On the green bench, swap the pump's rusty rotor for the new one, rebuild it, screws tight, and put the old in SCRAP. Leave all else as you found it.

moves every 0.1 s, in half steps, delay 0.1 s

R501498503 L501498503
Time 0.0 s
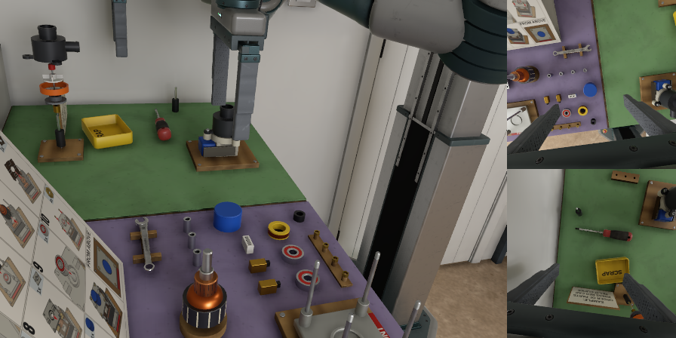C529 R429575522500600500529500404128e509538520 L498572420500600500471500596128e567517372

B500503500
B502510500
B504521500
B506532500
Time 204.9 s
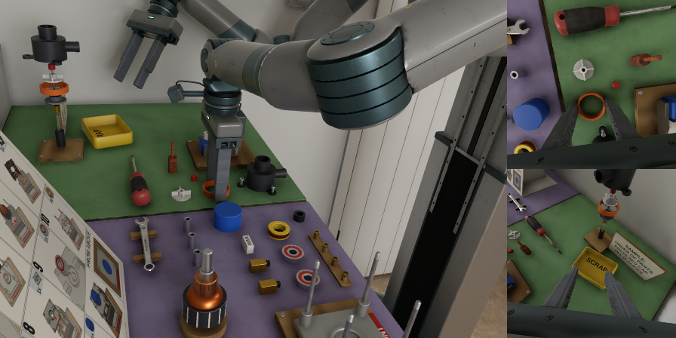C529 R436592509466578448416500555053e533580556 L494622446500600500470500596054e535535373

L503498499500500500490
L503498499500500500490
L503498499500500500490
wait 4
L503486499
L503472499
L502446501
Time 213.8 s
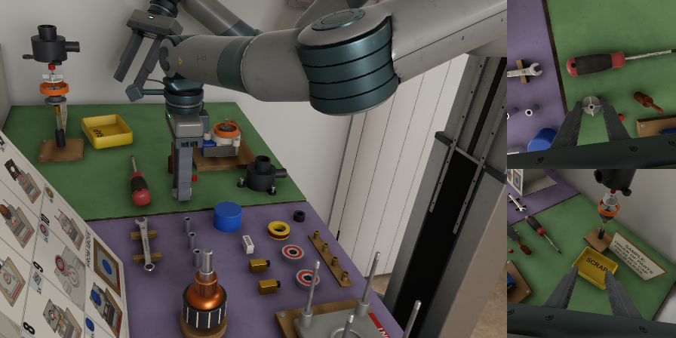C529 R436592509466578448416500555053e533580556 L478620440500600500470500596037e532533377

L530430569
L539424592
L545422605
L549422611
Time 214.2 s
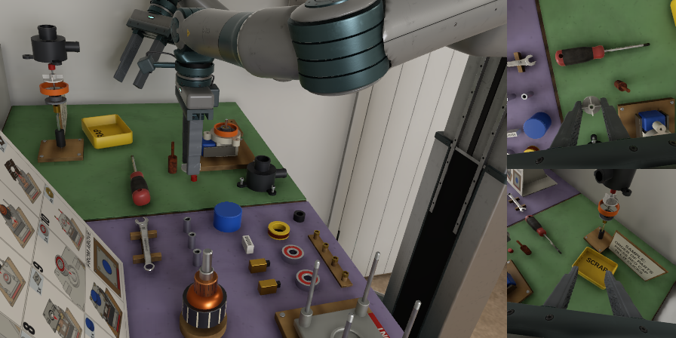C529 R436592509466578448416500555053e533580556 L482610450500600500470500596037e529528380

L548424613e470470567
L549426616e470472576
L548436618e472474582
L549448616e477482586
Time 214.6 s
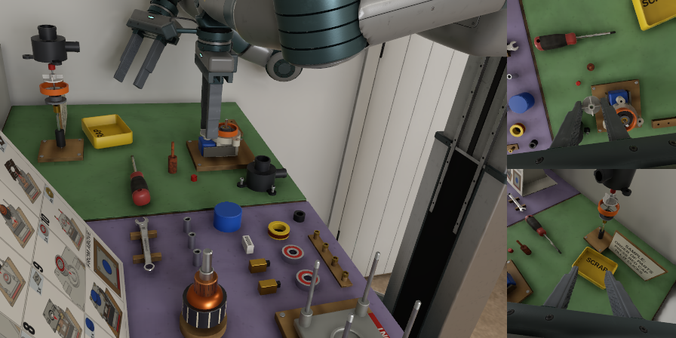C529 R436592509466578448416500555053e533580556 L489598468500600500470500595037e525524390

L543470600
L536490580
L524512551
L515524526
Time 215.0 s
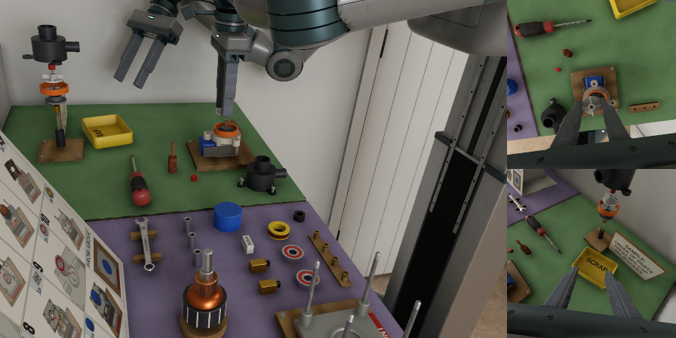C529 R436592509466578448416500555053e533580556 L496594484500600499470500596037e522522402

L507522509502500501500
L504512502
hold
hold
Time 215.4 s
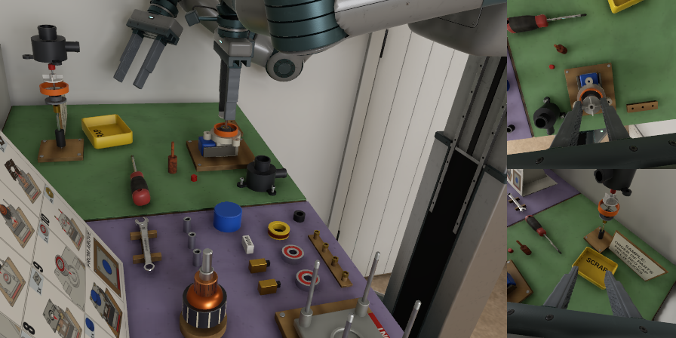C529 R436592509466578448416500555053e533580556 L496597486500600500470500595037e522524405

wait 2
L503504497
L502512496
L502518496
L501522498
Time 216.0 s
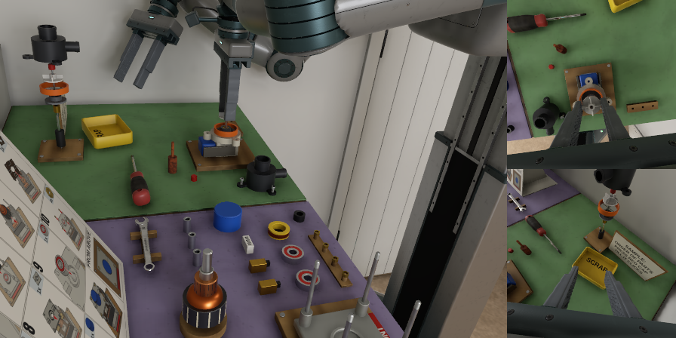C529 R436592509466578448416500555053e533580556 L497598486500600500470500596037e522525405

L503524499
L503524499
L503530497
L501530498
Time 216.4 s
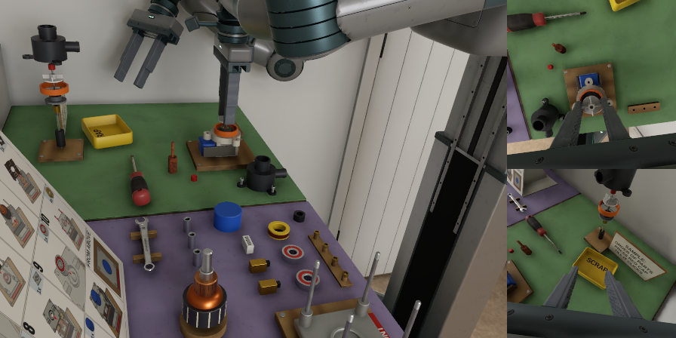C529 R436591509466578448416500555053e533580556 L496600486500600500470500596037e523526405

L502528496
L503528497
L503526497
L503526497
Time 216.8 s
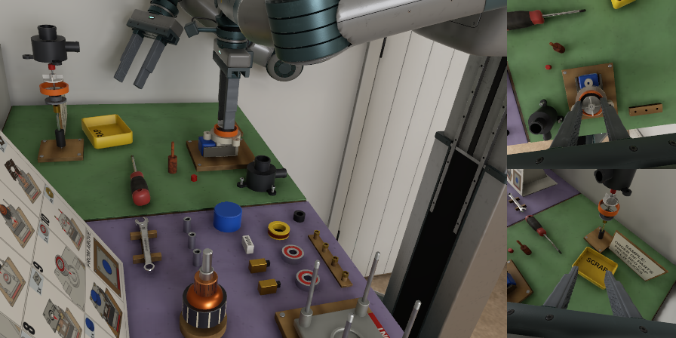C529 R436592509466578448416500555053e533580556 L496603486500600500470500596037e523528406

hold
L503518499
hold
hold
L503508499
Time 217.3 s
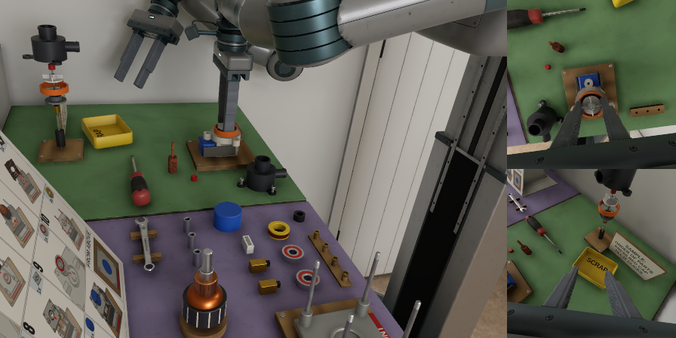C529 R436592509466578448416500555053e533580556 L496604486500600500470500596037e524529406

L503500497500500500515
L503498497
hold
L503494499
L503492499
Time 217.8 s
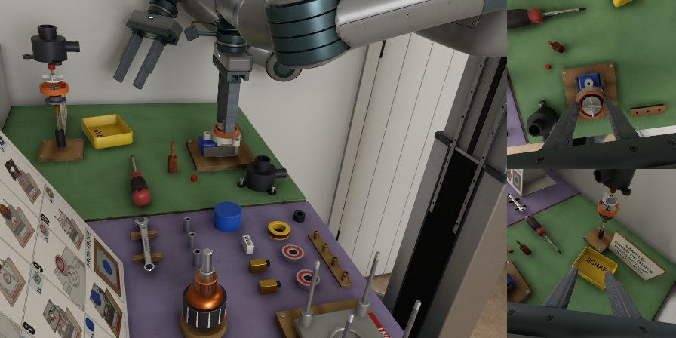C529 R436592509466578448416500555053e533580556 L496604486500600500470500596052e524529406

L503476499
L502460496500500500476e491472496
L496448483
L487448464
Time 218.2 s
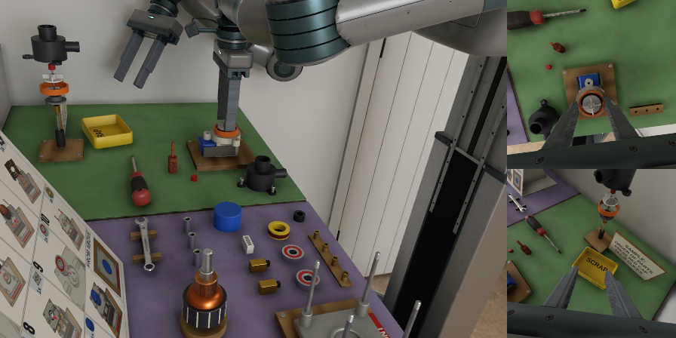C529 R436592509466578448416500555053e533580556 L496602486500600500470500596044e523527405

L472464432
L460490403
L452526387
L451558384
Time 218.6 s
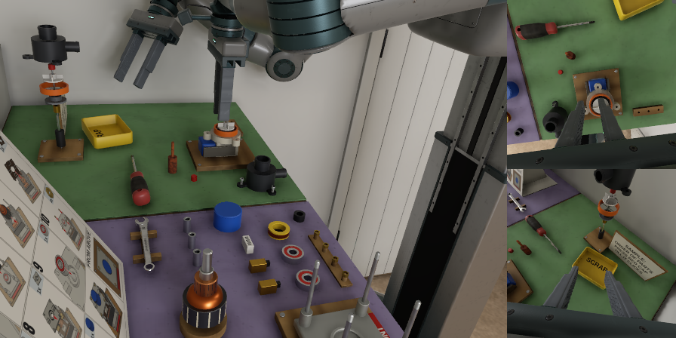C529 R436592509466578448416500555053e533580556 L493596478500600500470500596028e522523398

L456580397
L465588414
L475576435
L483560452e513522484
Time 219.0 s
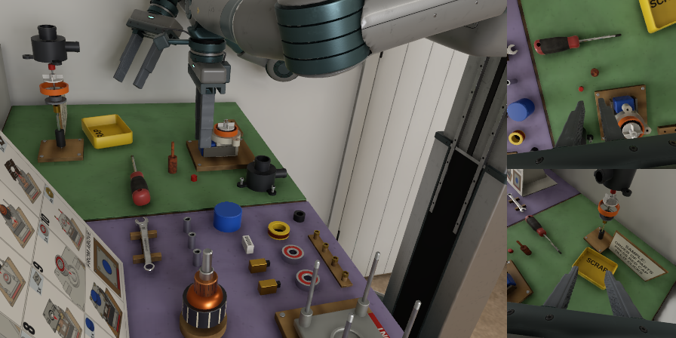C529 R436592508466578448416500555053e533580556 L485606462501600500470500596028e526527388

L491536470
hold
hold
hold
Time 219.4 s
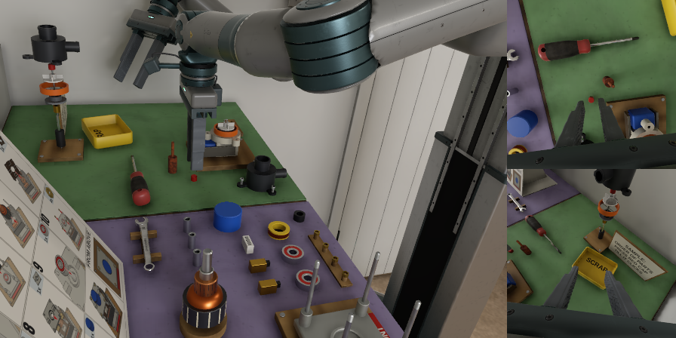C529 R436592509466578448416500555053e533580556 L482614456500600500470500596028e528530386

hold
L503514499
L503528499
L503540499
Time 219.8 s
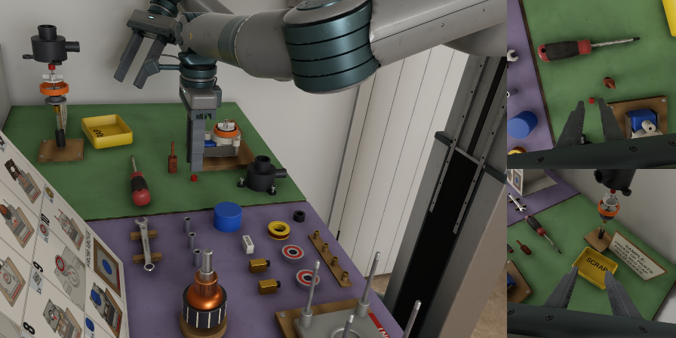C529 R436592509466578448416500555053e533580556 L482615456500600500470500596028e528530386

L503538499
L503532499
L503524499
L503514499
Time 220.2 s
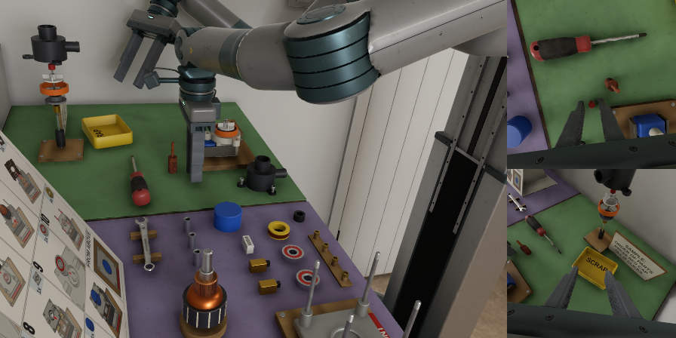C529 R436592509466578448416500555053e533580556 L482621456500600500470500596028e529534387

hold
hold
hold
L503498499500500500472
hold
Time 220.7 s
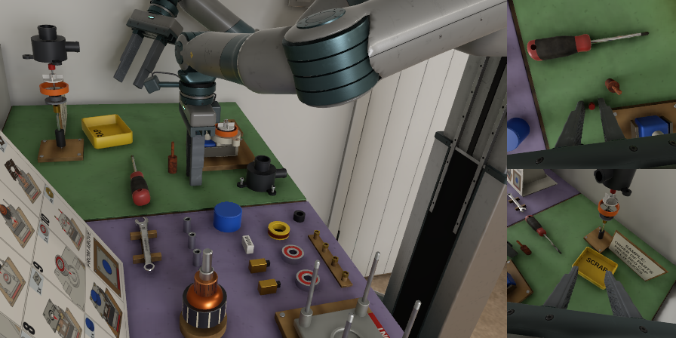C529 R436592509466578448416500555053e533580556 L482623456500600500470500596028e529535387

hold
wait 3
L504486500
L506472502
L510450513
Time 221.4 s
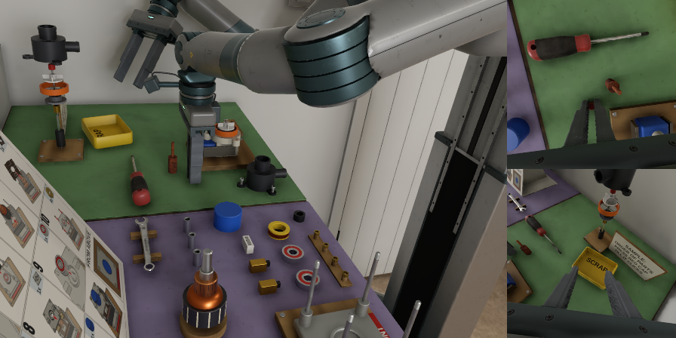C529 R436592509466578448416500555053e533580556 L482622456500600500470500596012e529535387

L514434528
L525418549e480462517
L532408568e474456530
L540402582
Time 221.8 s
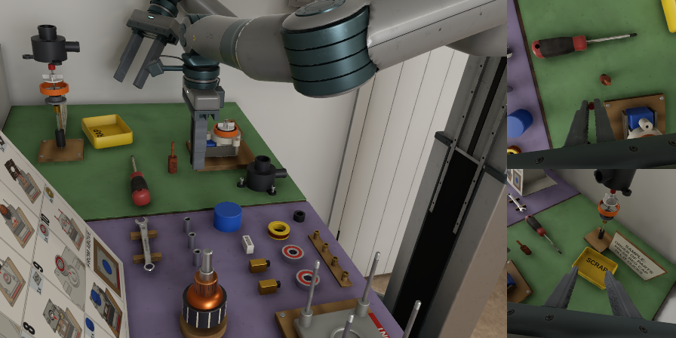C529 R436592509466578448416500555053e533580556 L484614459500600500470500596012e528531387

L543402588
L547412594
L549430596500500500500
L543456588
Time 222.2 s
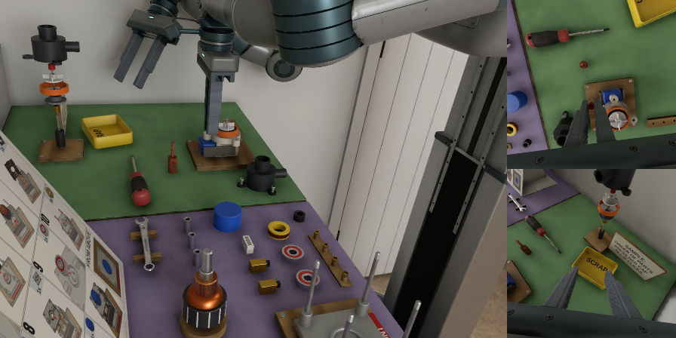C529 R436592509466578448416500555053e533580556 L490599472500600500470500596012e524524394

L536480574
L526504548
L513518525
L508520508
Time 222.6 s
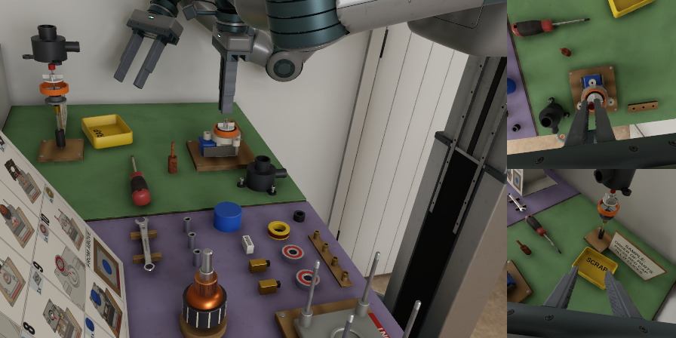C529 R436592509466578448416500555053e533580556 L496594485500600500470500596012e522523404

hold
hold
hold
L503498499
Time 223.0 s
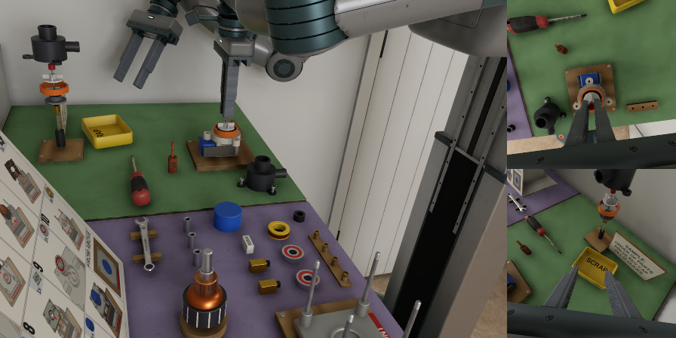C529 R436592509466578448416500555053e533580556 L497597486500600500470500596012e522525405

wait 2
L503504499
L503512499
L503518499
L502518501
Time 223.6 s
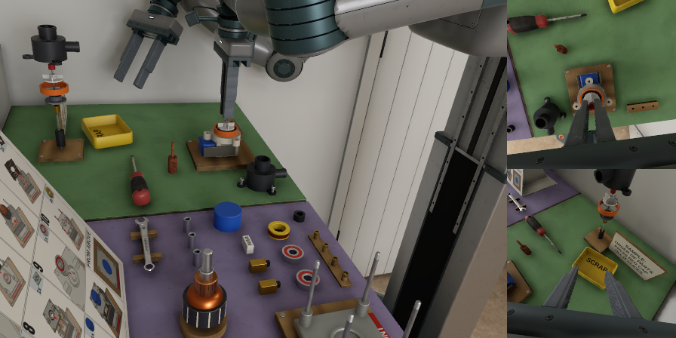C529 R436592509466578448416500555053e533580556 L497598486500600500470500596012e522525405

L502516501
L503514499
L503514499e501502503
L503514499
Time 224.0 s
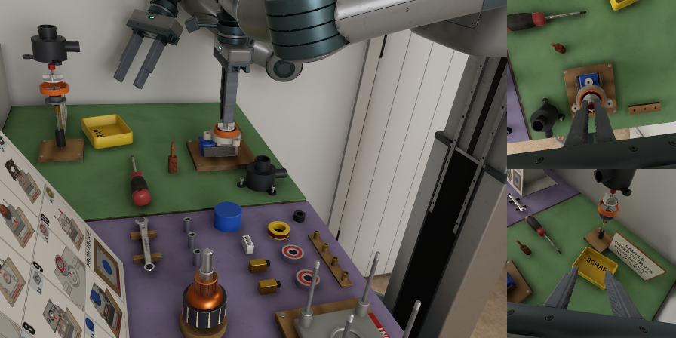C529 R436592509466578448416500555053e533580556 L496601486500600500470500596012e523527406

L503516499
L503522499
L503526499
L503530497
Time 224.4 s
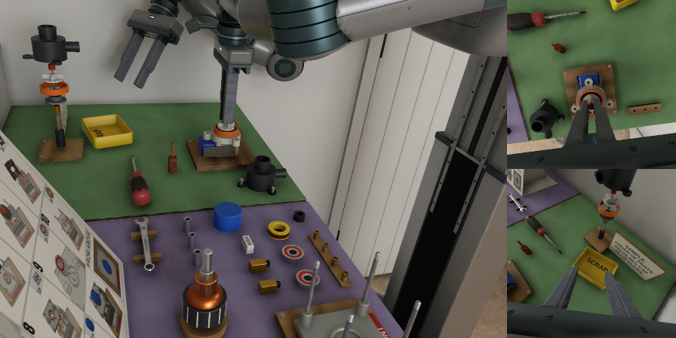C529 R436591509466578448416500555053e533580556 L496601486499600500470500596012e523526406

hold
L503526499
hold
L503526499
hold
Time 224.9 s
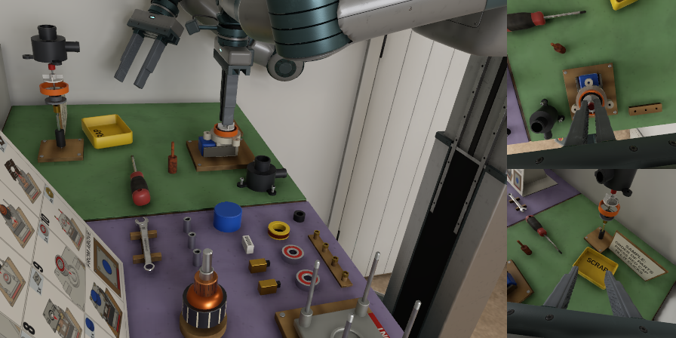C529 R436591508466578448416500555053e533580556 L496601486500600500471500596012e523527406

hold
L503518499
L503508499
L503500499
L503492499
L503490499
hold
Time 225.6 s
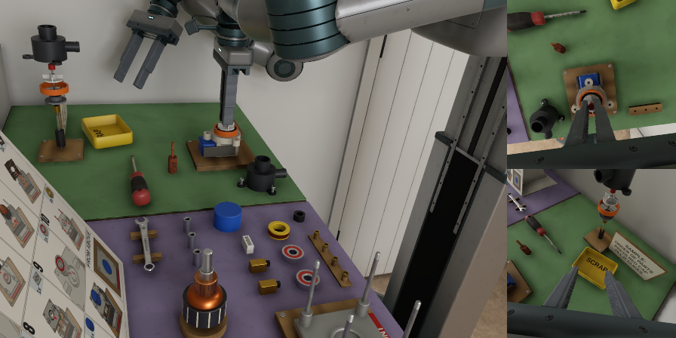C529 R436592509466578448416500555053e533580556 L496601486500600500470500596012e523527406

hold
hold
L503494499
L503496499500500500516
hold
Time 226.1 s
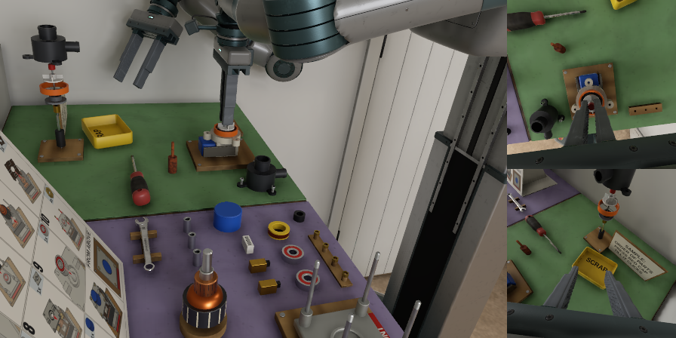C529 R436592509466578448416500555053e533580556 L496601486500600500470500596012e523527406

hold
hold
L503498499
L503484499
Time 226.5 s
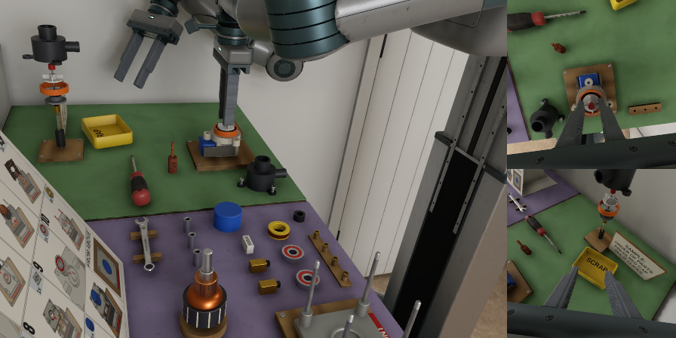C529 R436592509466578448416500555053e533580556 L496601486500600500470500596028e523527406

L506468496499500502540
L516458483499500502540
L528460464500500500540
L546474437500500500519
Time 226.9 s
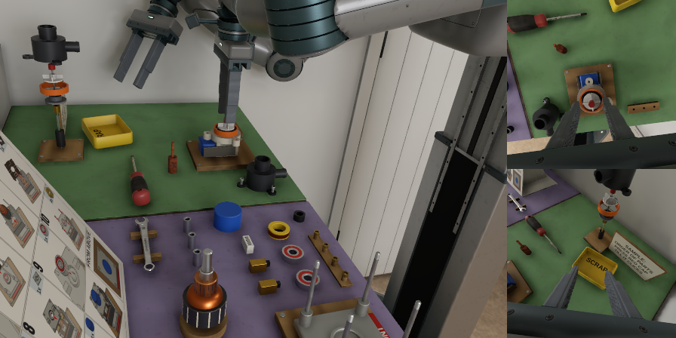C529 R436592509466578448416500555053e533580556 L497598486499600500470500596060e522525405

L562490415e517500407
L574510401e527510394
L578528396e535518391
L575540404e540526400
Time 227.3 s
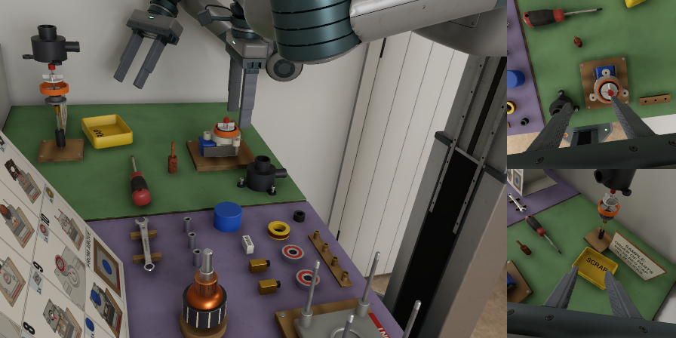C529 R436592509466578448416500555053e533580556 L504595475499600500470500596079e524524392

L567546413
L552542433
L538536451
L522524473
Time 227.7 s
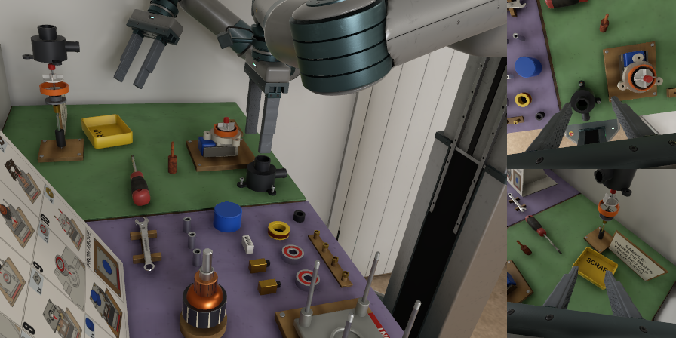C529 R436592509466578448416500555053e533580556 L515601460499600500470500596079e530528377

hold
hold
hold
hold
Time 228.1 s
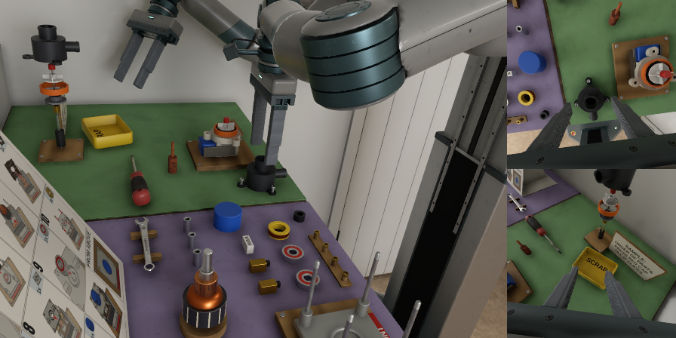C529 R436592509466578448416500555053e533580556 L517605457499600500470500596079e532530374

L503512497
L503526497
L505546498
L505556498
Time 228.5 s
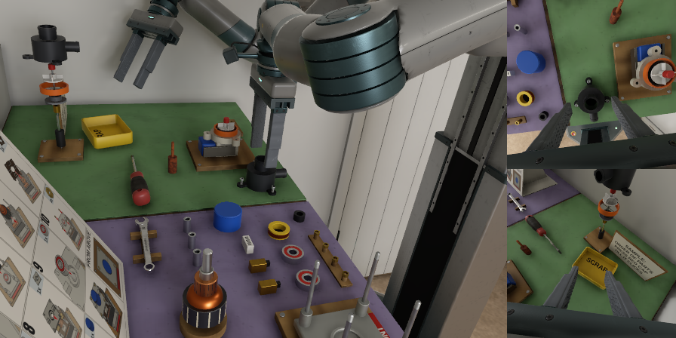C529 R436592509466578448416500555053e533580556 L517607457500600500470500596079e533531374

L505552498
L503542499
L503530499
L503522499
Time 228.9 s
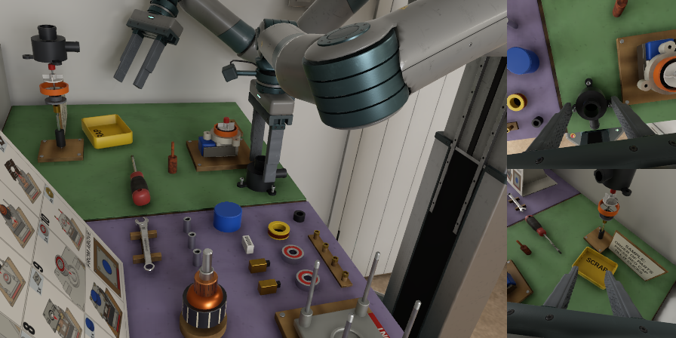C529 R436592509466578448416500555053e533580556 L517615457500600499470500595079e535536375

L503512499
hold
hold
hold
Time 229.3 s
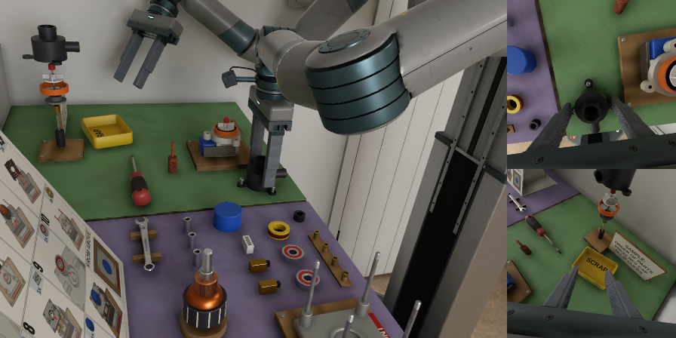C529 R436592509466578448416500555053e533580556 L517617457500600499470500596079e535538375

L503498499500500500460
L503498499500500500460
L503498499500500500460
L503498499502500501490
L503498499502500501490
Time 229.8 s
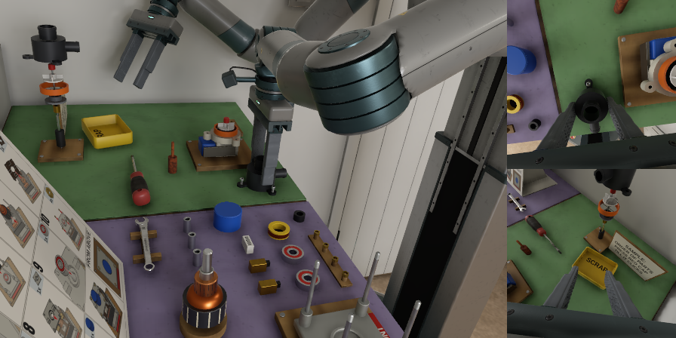C529 R436592509466578448416500555053e533580556 L517617457500600499470501596061e535538375

L503498499500500500490
L503498499500500500500
hold
hold
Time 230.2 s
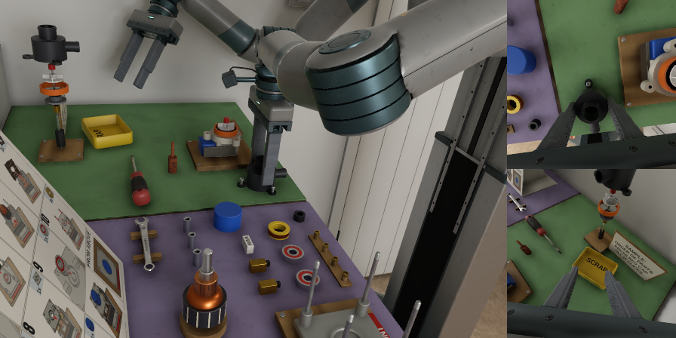C529 R436592509466578448416500555053e533580556 L517617457500600500470500596061e535538375

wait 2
L503484499
L500468500e490478498
L494440508e480464507
L488418519e470450514
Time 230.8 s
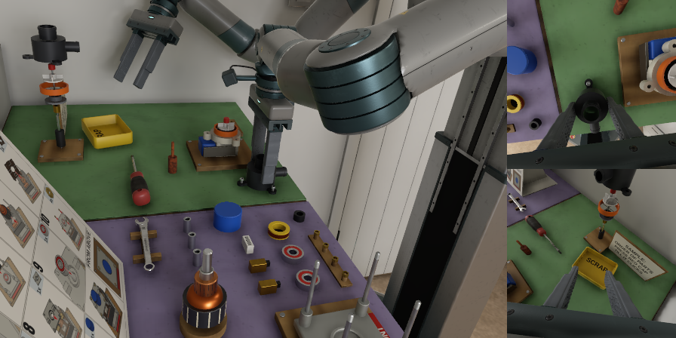C529 R436592509466578448416500555053e533580556 L517616457500600500470500596061e535537375

L476394536e462440529
L466382551e455432544
L456380564
L446390577
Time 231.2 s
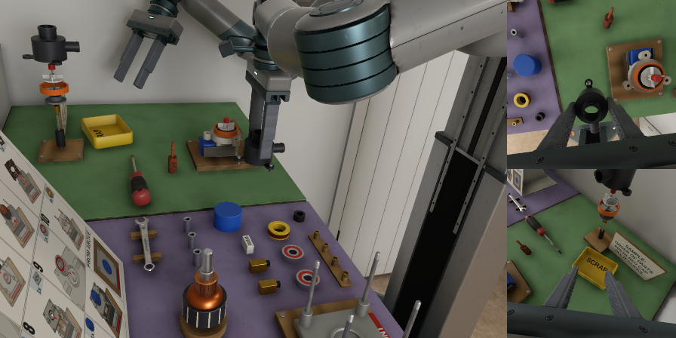C529 R436592509466578448416500555053e533580556 L514602461500600500470500596061e530529378

L435418592
L429450602
L433486598
L442510582502500501500
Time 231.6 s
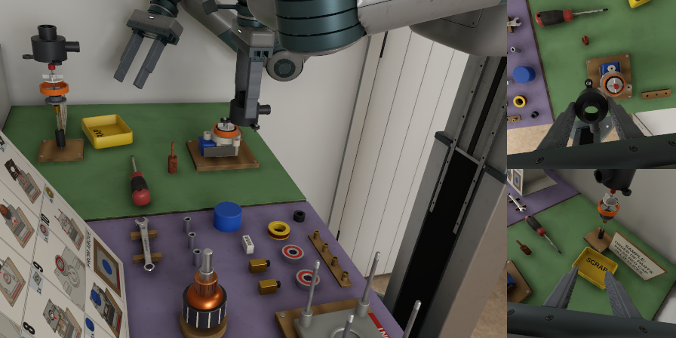C529 R436592509466578448416500555053e533580556 L505588475500600499470501596061e523520392

L462534554
L482550527
L494554508e505524515
L500548500e506524507
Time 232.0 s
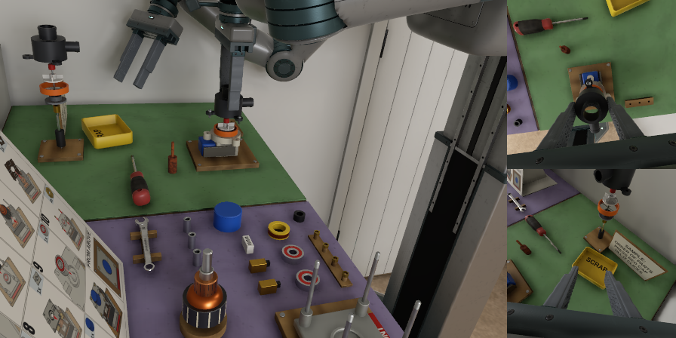C529 R436592509466578448416500555053e533580556 L497591486501600500470501596061e521521404

L503532499e503512503
Le503510503
hold
hold
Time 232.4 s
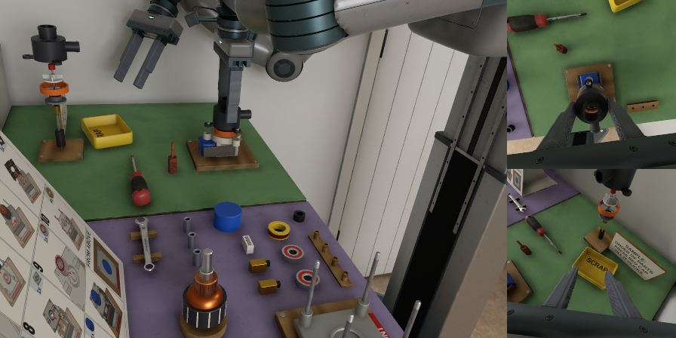C529 R436592509466578448416500555053e533580556 L497598486500600500470500596061e522524405

hold
L503502497
L501504498
L501506498
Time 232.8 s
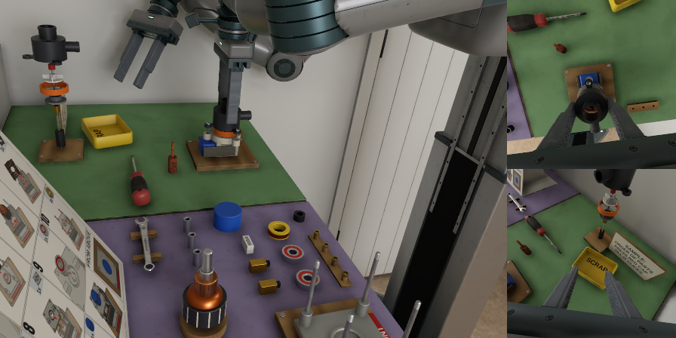C529 R436592509466578448416500555053e533580556 L497598486500600500470500596061e522524405

L503506499
L503506499
L503506499
hold
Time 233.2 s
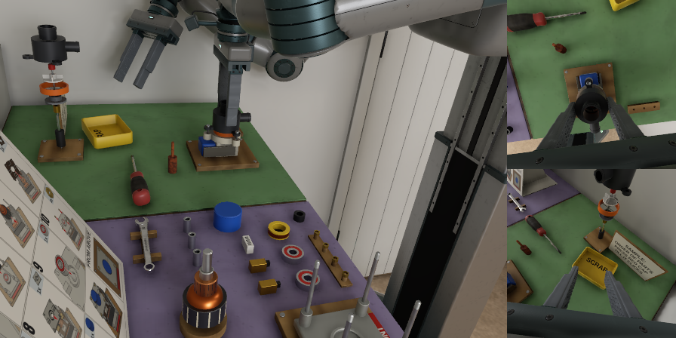C529 R436592509466578448416500555053e533580556 L497599486500600500470500596061e522525405

hold
L503500497
hold
L506500496
hold
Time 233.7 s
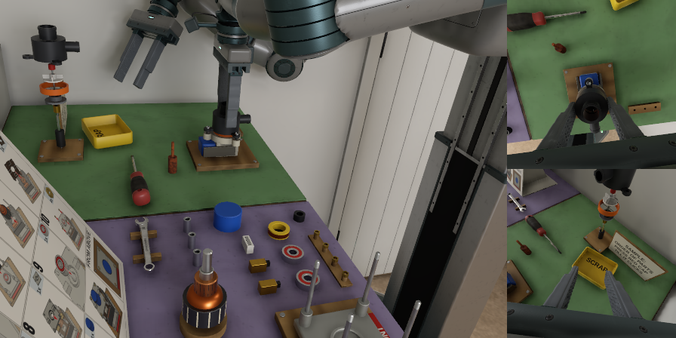C529 R436592509466578448416500555053e533580556 L497600486500600500470500596061e523526405

L507498499
L504498502
hold
L501498503
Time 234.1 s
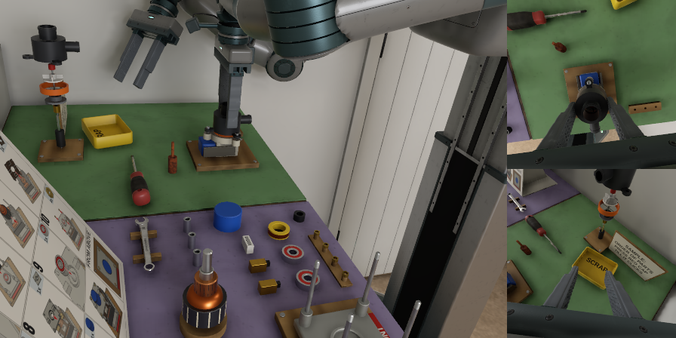C529 R436592509466578448416500555053e533580556 L497600486500600500470500596061e523526405

L500498500
hold
L499498497
L502500496
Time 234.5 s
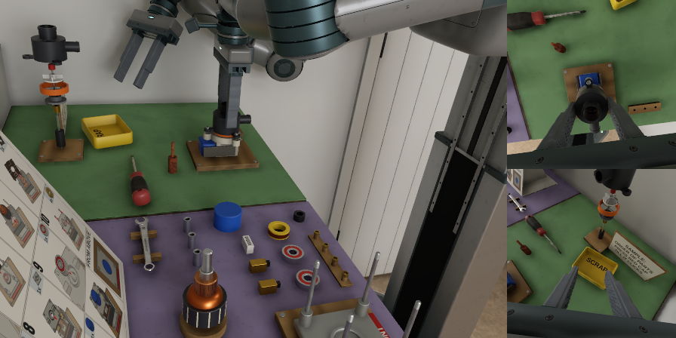C529 R436592509466578448416500555053e533580556 L497600486500600500470500596061e523526405

hold
L505502498
L504502500
L504504500
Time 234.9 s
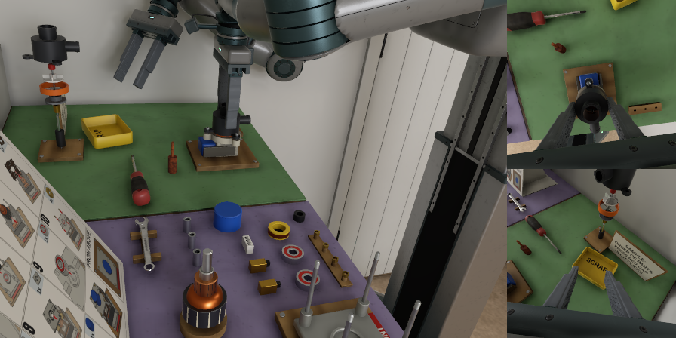C529 R436592509466578448416500555053e533580556 L497601486500600500470500596061e523526405

L503504499
L503504499
hold
hold
